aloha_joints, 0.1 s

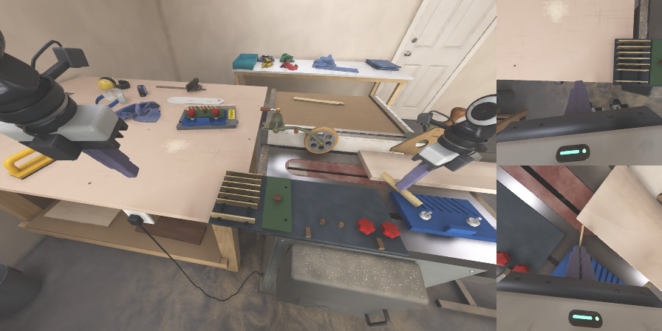R joints 77 71 -73 82 86 -90 -11, 484 -487 969, 7 3 -100, 36 -93 0, 3. L joints 98 64 -70 127 93 -101 63, 408 260 1113, 31 0 -95, 0 -100 0, 0. Torso joints 403. Base. Head 0 44. Camera 152 0 1376, 72 0 -69, 0 -100 0
[1.705, 1.118, -1.218, 2.215, 1.624, -1.767, 1.092, 0.00, 1.352, 1.243, -1.281, 1.433, 1.507, -1.564, -0.193, 0.02, 0.403, 0.000, 0.000, 0.000, -0.001, 0.767]

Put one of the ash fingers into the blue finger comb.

[1.705, 1.119, -1.218, 2.215, 1.624, -1.767, 1.092, 0.00, 1.343, 1.247, -1.283, 1.434, 1.508, -1.553, -0.193, 0.00, 0.403, 0.000, 0.000, 0.000, 0.001, 0.767]
